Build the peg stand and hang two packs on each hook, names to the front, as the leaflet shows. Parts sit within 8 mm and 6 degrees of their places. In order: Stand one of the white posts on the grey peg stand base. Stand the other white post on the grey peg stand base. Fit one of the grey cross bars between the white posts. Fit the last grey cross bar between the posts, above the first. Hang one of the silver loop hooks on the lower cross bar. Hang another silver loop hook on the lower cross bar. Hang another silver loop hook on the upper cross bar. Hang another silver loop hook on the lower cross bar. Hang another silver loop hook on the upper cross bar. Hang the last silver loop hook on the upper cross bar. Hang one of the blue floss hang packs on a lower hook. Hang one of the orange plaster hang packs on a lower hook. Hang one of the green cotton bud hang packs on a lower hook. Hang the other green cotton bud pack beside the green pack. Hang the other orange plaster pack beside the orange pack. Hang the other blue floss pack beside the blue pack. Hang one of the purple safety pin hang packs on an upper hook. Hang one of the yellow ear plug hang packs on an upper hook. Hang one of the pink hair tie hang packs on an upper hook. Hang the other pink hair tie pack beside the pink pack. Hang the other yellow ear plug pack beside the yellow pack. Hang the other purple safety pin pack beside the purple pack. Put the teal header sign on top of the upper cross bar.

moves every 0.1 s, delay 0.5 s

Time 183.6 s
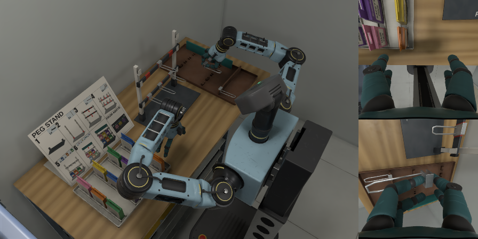C551 R533752548470593522425463555008t519504621i519528635m481543631r481507618e622722521 L491761435498600508556494582112t519566631i519434631m481434631r481566631e466706359

R446462450500498501500e445467483
R443476446501497502500e446474481
R440489446502497504500e447481480
R437506452503497505500e448490481
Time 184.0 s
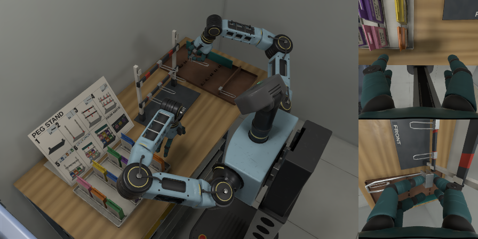C551 R515734537472594520424465555008t519504621i519528635m481543631r481507618e603707521 L491761435498600508556494582112t519566631i519434631m481434631r481566631e466706359

R437517461503497505500e450498482
R445522473503497505500e457503484
R457521483e466505487
R474514492
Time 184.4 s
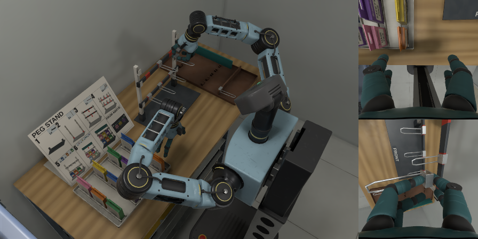C551 R497724520471594520423465553008t519504621i519528635m481543631r481507618e585697515 L491761435498600508556494582112t519566631i519434631m481434631r481566631e466706359

hold
hold
hold
hold
